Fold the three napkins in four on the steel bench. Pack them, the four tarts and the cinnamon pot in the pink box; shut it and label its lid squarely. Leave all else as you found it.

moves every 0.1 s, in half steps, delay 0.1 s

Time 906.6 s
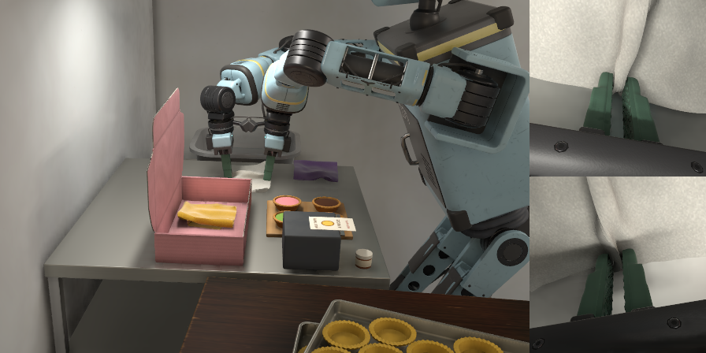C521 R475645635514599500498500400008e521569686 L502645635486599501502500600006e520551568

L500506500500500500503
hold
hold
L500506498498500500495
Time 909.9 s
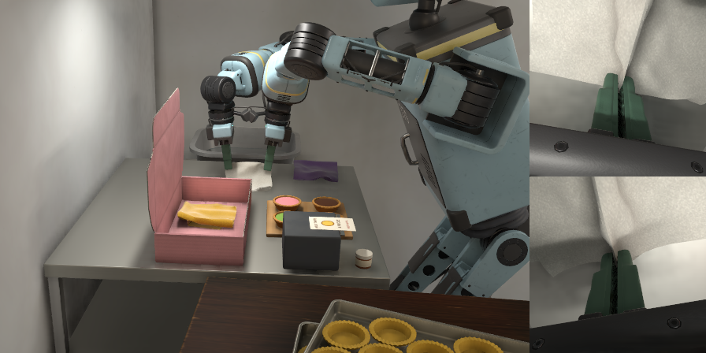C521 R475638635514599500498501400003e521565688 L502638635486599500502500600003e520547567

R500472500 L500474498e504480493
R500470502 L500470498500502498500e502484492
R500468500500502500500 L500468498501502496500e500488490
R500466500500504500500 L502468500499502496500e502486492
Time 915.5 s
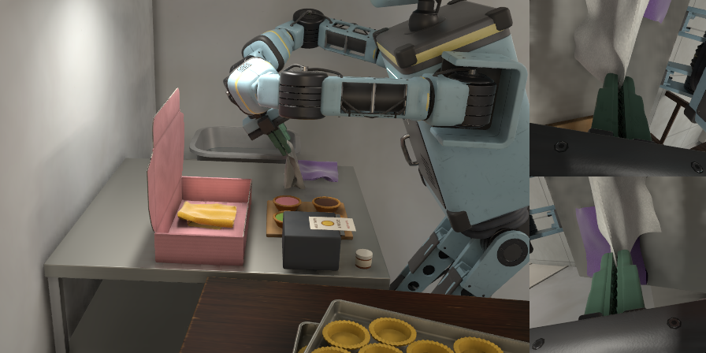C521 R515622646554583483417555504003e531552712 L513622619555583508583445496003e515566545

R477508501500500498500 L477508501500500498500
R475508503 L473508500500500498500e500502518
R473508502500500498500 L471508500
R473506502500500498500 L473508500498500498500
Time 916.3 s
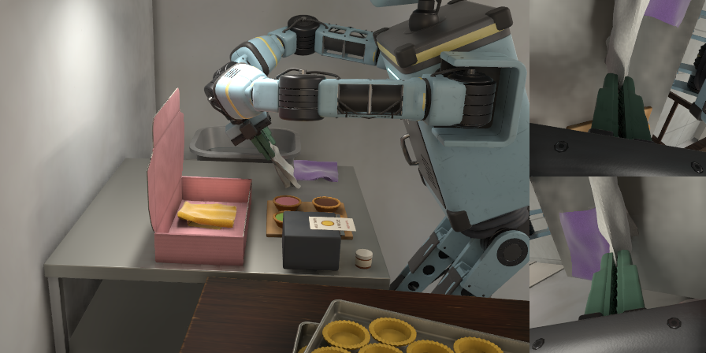C521 R504625646555582483418556504003e527556705 L502625620557582507582443496003e516569553

R477508503501500506500 L477508501501500506500
R477508503501500506500 L477508501501500506500
R477508501501500506500 L478510499501500506500
R477510501501500506500 L478510499498500508500
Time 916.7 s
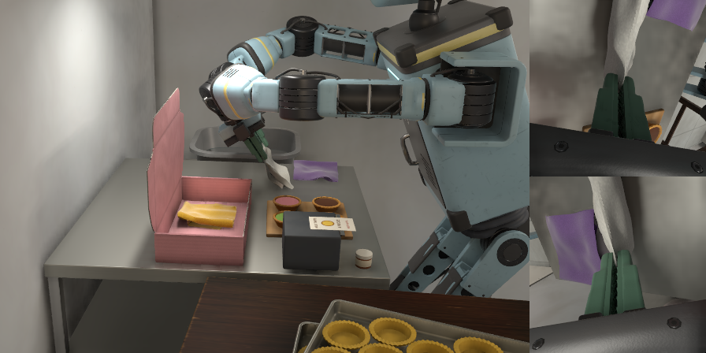C521 R499627646552584483415553504003e526557704 L498626620554584508584446496003e516569555

R479510502501500506500 L478510499498500508500
R479510502500500508500 L477510501500500508500
R479512502500500508500 L480512500500500508500
R479514502502500509500 L480514500500500508500
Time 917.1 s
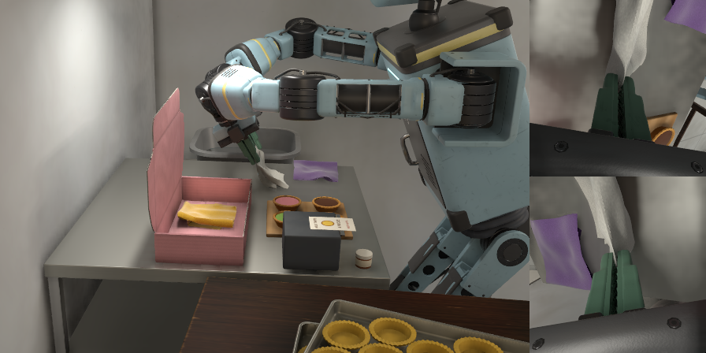C521 R494629647547587484412548504003e525558702 L493629620548587508588452496003e516570557

R479514502502500509500 L480514500500500508500
R481514502500500508500 L480516500500500508500
R481516502500500508500e497498493 L482516500500500508500e502496509
R481516502500500508500 L482516500500500508500
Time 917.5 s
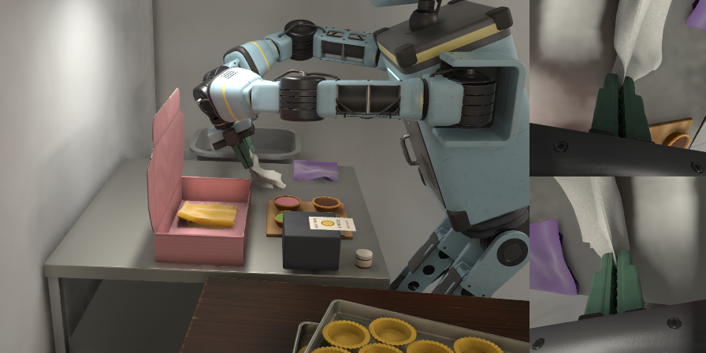C521 R491632647542589484410543505003e525559701 L489632620544589509590456496003e516570558

R481514502500500508500 L482514500500500510500
R483518502500500508500 L484520500500500510500
R483520502502500511500 L482520500500500510500
R482522500502500511500 L482522500500500510500
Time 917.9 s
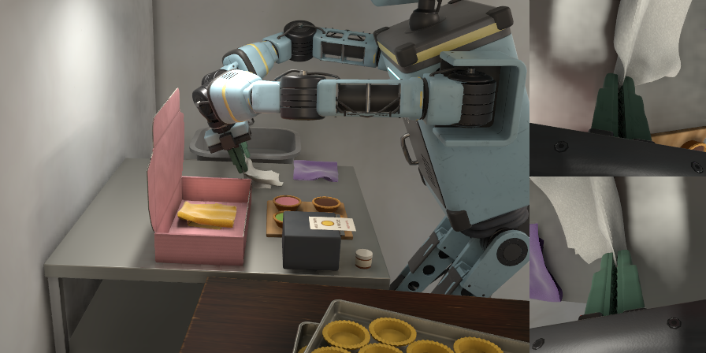C521 R486636647536592484407537505003e524560700 L485636621537593509593463496003e517571560

R481522502502500511500 L482520500500500510500
R483520502500500510500 L482520500500500510500
R485518501500500510500 L486518499500500508500
R489514502500500508500 L490516500500500508500
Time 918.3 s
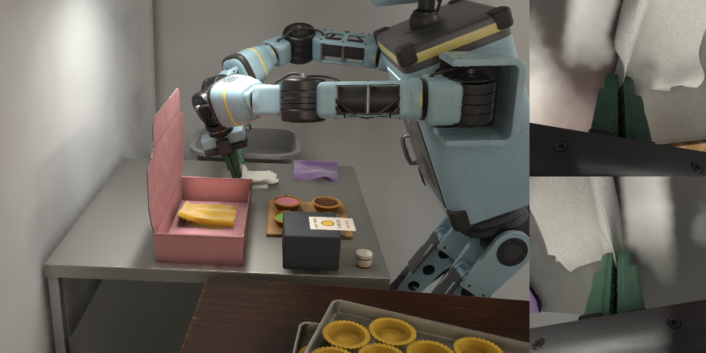C521 R483640647530594485405531505003e524561699 L482640621531595509595469496003e517572561

R492510500 L492512500
R496506501
L498502500
hold
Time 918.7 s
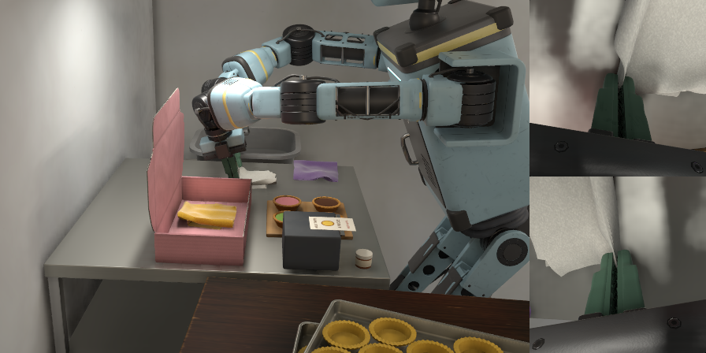C521 R481642647527595485404528505003e524562699 L480642621528595509596472496003e517573561

hold
R502492500502500502500 L502492498500500502500
R506484501 L506484499
R508476502500500502500 L509474498
R510472500500500502500e506474511 L511472498500502502500
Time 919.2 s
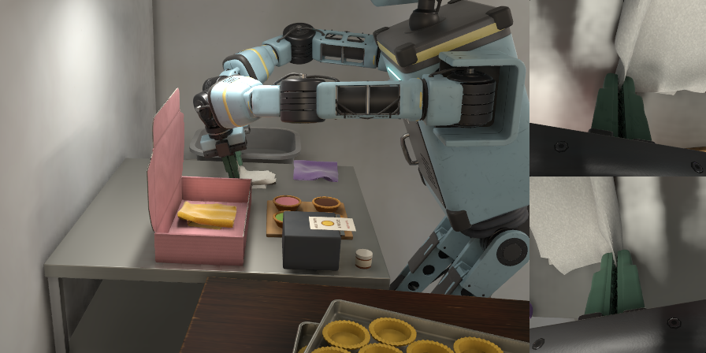C521 R482640647526595485404527505003e525560701 L481639621527596509596473496003e516571558

R512466501 L511466498
R515464499502500502500 L513466497500500502500e499470477
R515464499 L515464497
R514466501499500504500 L517466498499500504500
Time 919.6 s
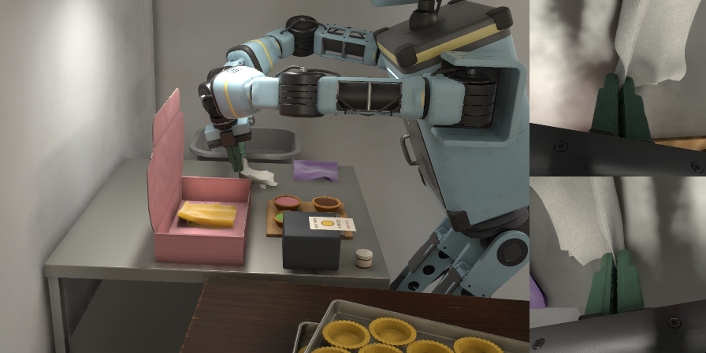C521 R485633647524596485403525505003e526555703 L483633621526596509597474495003e516567555

R518468500499500504500 L517466498499500504500
R519464498501500504500 L519464498499500504500
R521462496501500504500 L522464495499500504500
R524462493501500504500 L524462491501500504500
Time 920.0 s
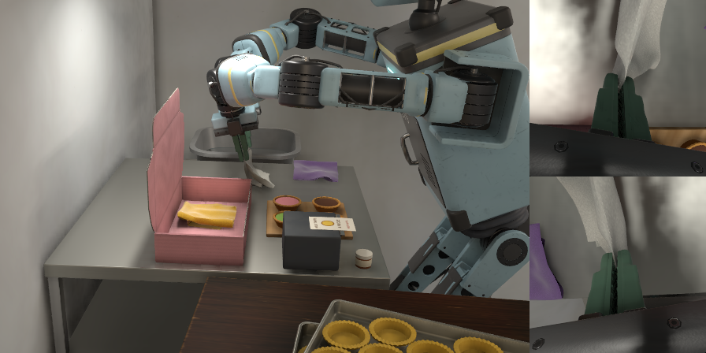C521 R488626647522596485403523505003e529550707 L487626620523597509597477496003e516561550

R526462491501500506500e514466511 L527462490501500506500e503464468
R527464490501500506500e514466509 L527464488501500506500e504462470
R527466490501500506500 L527466488499500506500
R525470487501500506500 L527470488499500504500
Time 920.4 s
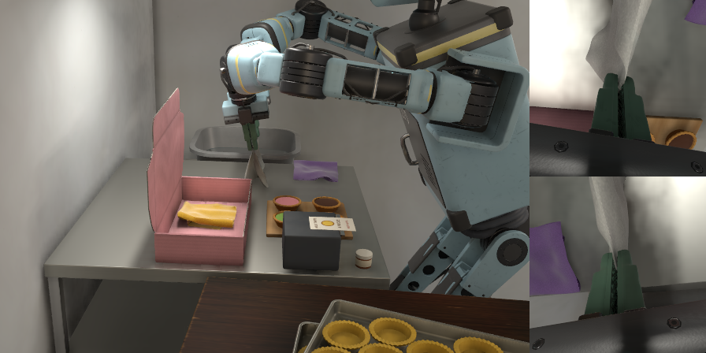C521 R495617644517598485402518505003e533542710 L493617618518598510598482496003e516552542

R523476487501500504500 L526476485499502504500
R522480484501500504500 L522480482501502504500
R521486478501500504500 L521486478501500506500
R521490472499500506500 L521490472
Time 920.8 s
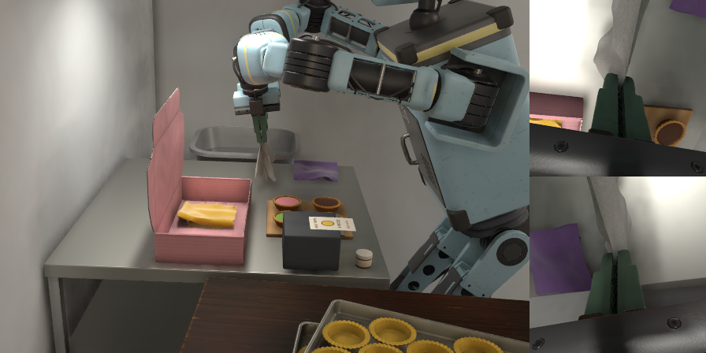C521 R499612642513598486401514505003e534540711 L498612615515598510599485495003e517549538

R520492464499498506500e498484483 L521492462499500504500
R520492455501498504500e493478468 L519492453499500504500
R518492447501500504500 L518492445499500504500
R517494440501500504500 L517494440499500504500e519488443
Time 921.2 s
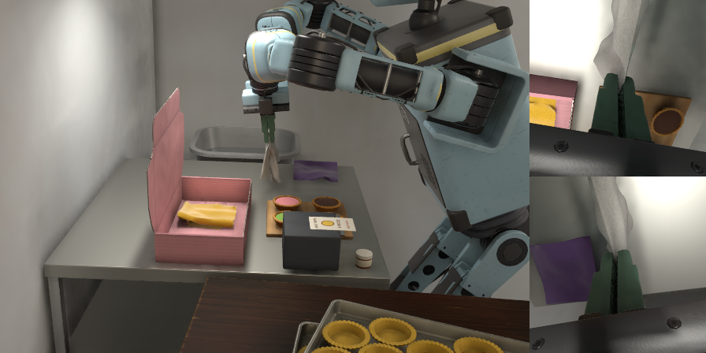C521 R503610634510599486401510505003e533536707 L502610608511599510599489495003e519547528

R515496440501500504500 L513496439499500504500e524486438
R511496439 L511496439
R507496438500500502500 L509496441500500502500
R505502442 L505502442
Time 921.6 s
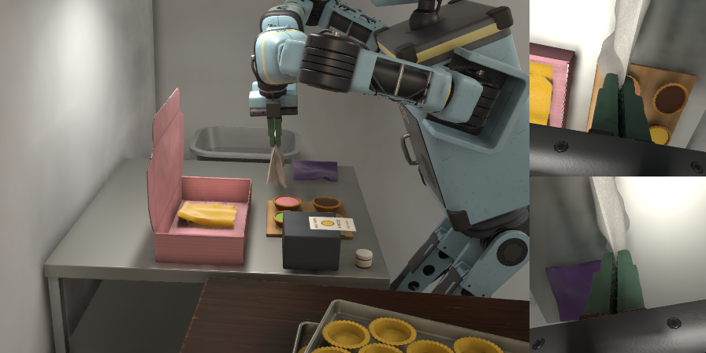C521 R506609621507599486400507505003e530533697 L505609595508599510600492496003e524545515

R500500443e489496448 L500498443
R498500442 L498498442
R495500439 L497500440e527500453
R495502438 L493500439e530498455
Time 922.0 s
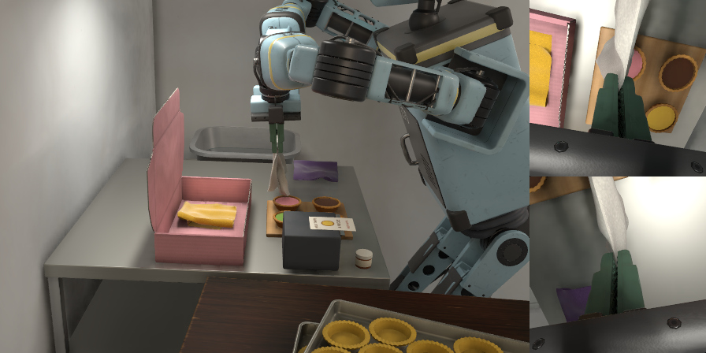C521 R507609608507599486400507505003e527533686 L505609582508599510600493496003e529546504

R495502439 L493500439
R493502441 L494502441
R492500445 L494502445
R492502451 L492500451
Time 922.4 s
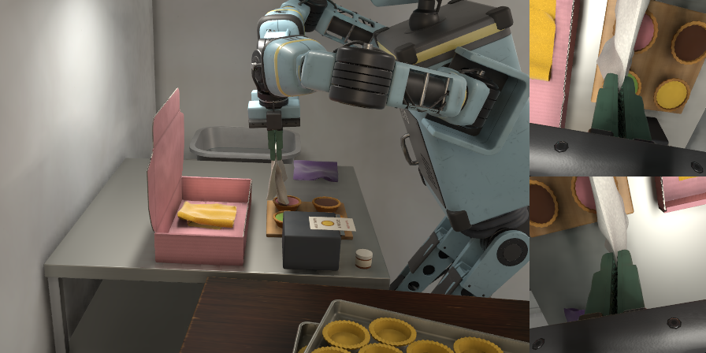C521 R505609595507599487400507505003e525535674 L504609569508599510600493496003e535547495

R492502461e501504459 L492500463
R490502473 L490502473
R485500482 L486502481
R482502490 L482502488
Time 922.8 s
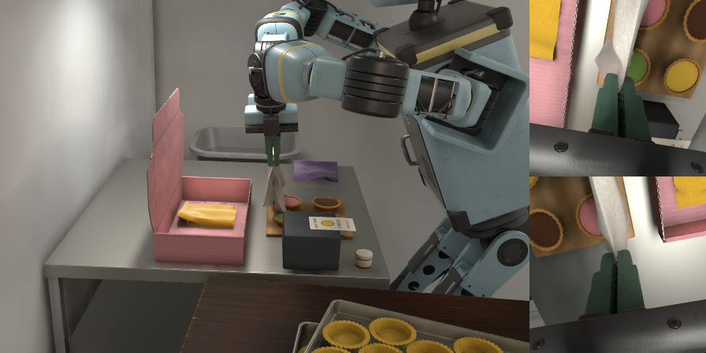C521 R503609587506599487400507505003e525537665 L502609560508599510600493496003e539549489

R475504492 L475504492
R466506495 L468504495e492494510
R462506496 L462506496
R462506498 L460506495
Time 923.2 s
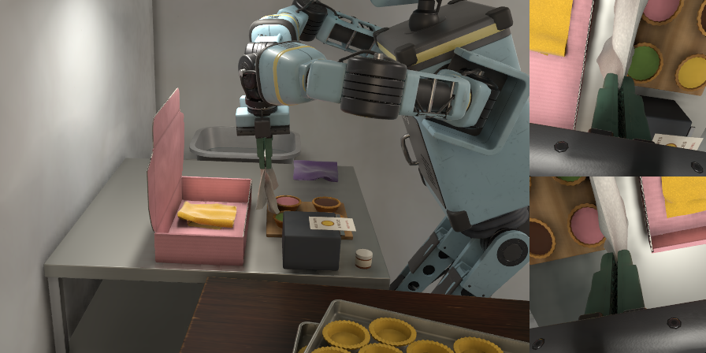C521 R498610585507599486400507505003e524540662 L497610558508599510600492496003e538549490

R464510498 L464508498
R465508501 L466506499
R467510501 L467510499500500502500
R467512501500500502500 L467514501
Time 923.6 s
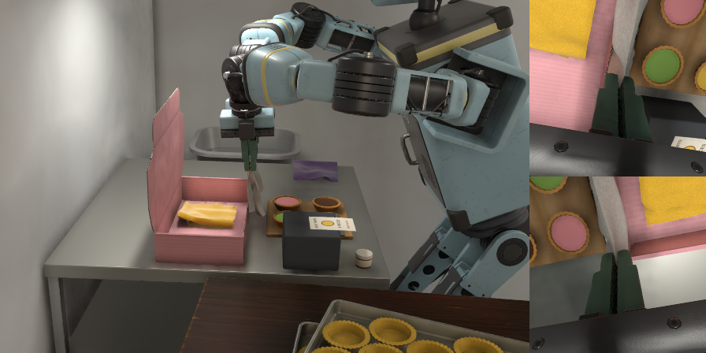C521 R490612585507599486400507505003e523544658 L489611558508599510600492496003e535550494

R467516501 L465516501499500504500
R467518503501500504500 L467518501
R471518502e503510486 L469518501501500504500
R473518502499502504500 L473518500
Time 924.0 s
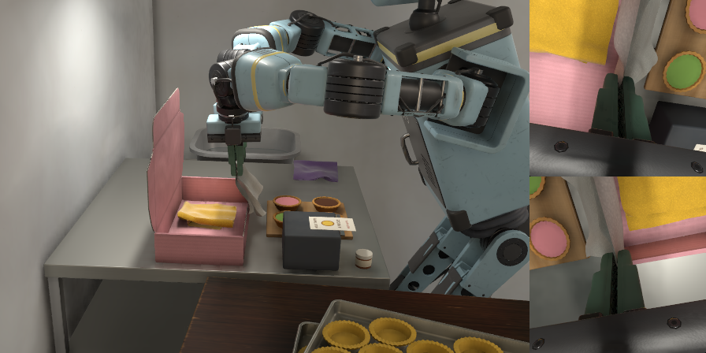C521 R482616585505599487400506504003e523550654 L481615559506599510600494495003e531553498

R477514501499500504500 L480514500499500504500
R485510501 L484510500
R494504501
R498502502
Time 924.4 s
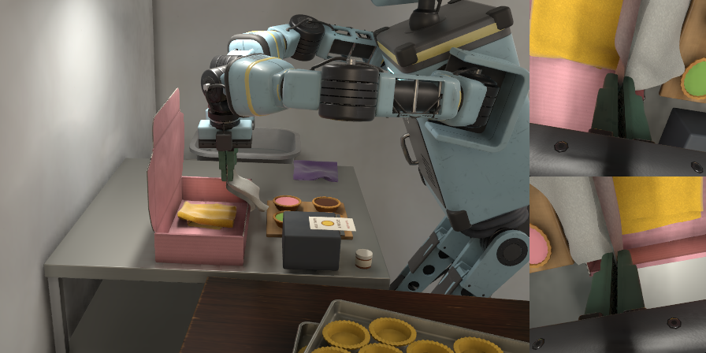C521 R478618585503599486400504504003e523552653 L476618559504599510600496495003e530554500

hold
hold
R494506499502500502500 L495506497500500502500
R490512498 L491512496
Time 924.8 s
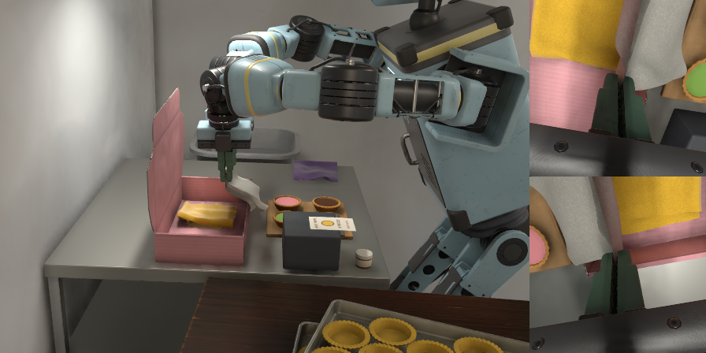C521 R478618585503599486400504505003e523552653 L476618559504599510600497495003e530554500

R486518497499500504500 L487520495502500502500e497502503
R484520497499500504500 L482522496501500504500
R482524496501500506500 L480522496499500506500
R480526498501500506500 L480524496499500506500
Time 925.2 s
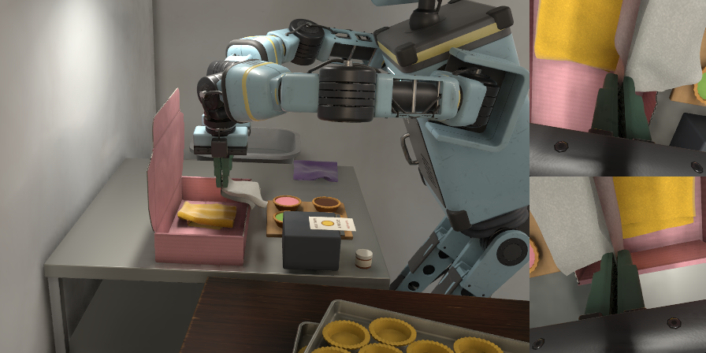C521 R475622584501599486400502504003e523554651 L474622558502599511600498495003e530555500

R480524498501502506500 L480522498501500506500
R482522500501500506500 L482522498501500506500
R484518500501500506500 L484520499500500508500
R487518501501500506500 L486518499500500508500
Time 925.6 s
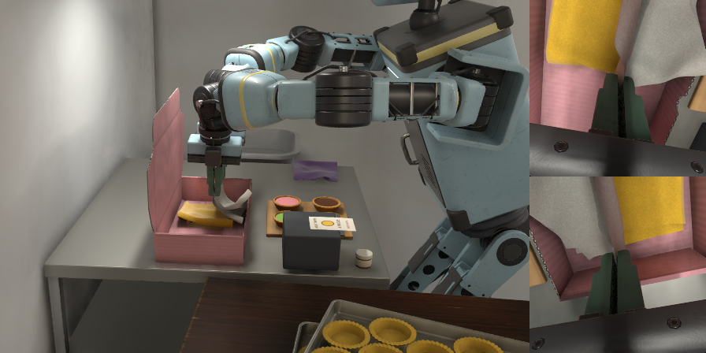C521 R471627584496599487400497505003e523558648 L470627558498599511600503495003e528558501

R487518501501500506500 L488516499499500506500
R487516501500500508500 L488516499499500506500
R487516501500500508500 L488516499500500508500
R487514501500500508500 L488516499500500508500
